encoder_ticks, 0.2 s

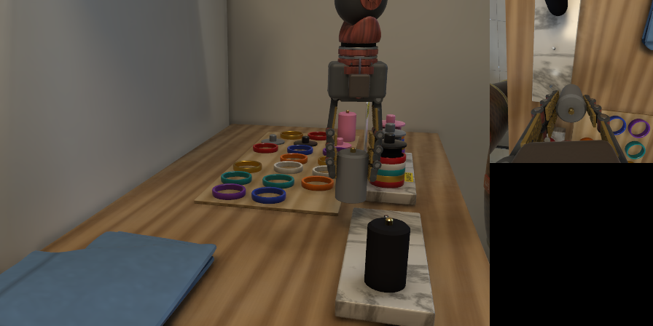R joints -21 12 39 102 -1 27 -73, 475 165 124, 0 -1 -100, 100 7 0, 52. Torso joints 314. Base. Camera 505 1030 372, 17 -95 -27, -98 -18 -1
1814,2184,2488,3214,2038,2351,1220,52,314,0,0,2048

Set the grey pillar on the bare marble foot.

1768,2183,2489,3216,2041,2350,1018,44,314,0,0,2048
